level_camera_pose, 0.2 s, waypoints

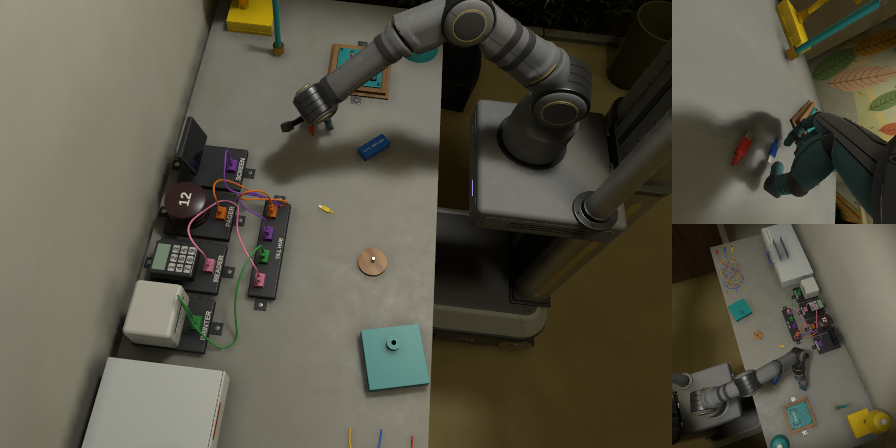R 28 1038 785, 29 96 2, -7 -1 100, 16, tips 14 19 90, 14 58 91, 6 38 53. Base. Camera 1047, 4 90 44, 100 -4 0
R507759446529596502493499600016t500500500i500500500m500500500 B500500500

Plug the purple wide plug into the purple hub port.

R509747446529596502493499600022t499496500i499504500m500499506
